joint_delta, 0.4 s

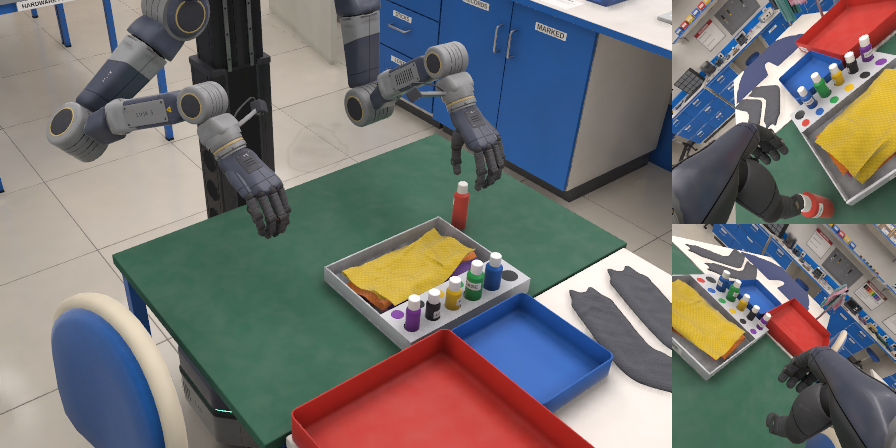R joints 84 49 -90 121 40 -69 19, 445 -242 178, 10 2 -99, 97 20 10, 43, tips 15 18 124, 21 76 126, 4 75 126, -13 76 122, -27 78 109. L joints 3 17 -1 108 4 -86 -4, 506 196 148, 3 0 -100, -100 6 -3, 56, tips 15 -11 125, 21 -82 126, 4 -82 125, -13 -83 122, -28 -85 109. Torso joints 635. Base. Camera 1423 -799 958, -66 48 -57, 58 81 0

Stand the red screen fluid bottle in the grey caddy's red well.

R499500500499500500500501t500500500i500500500m500499500r500500500l500500500 L519422513521514549471500t500500500i500500500m500500500r500500500l500500500 B500500500
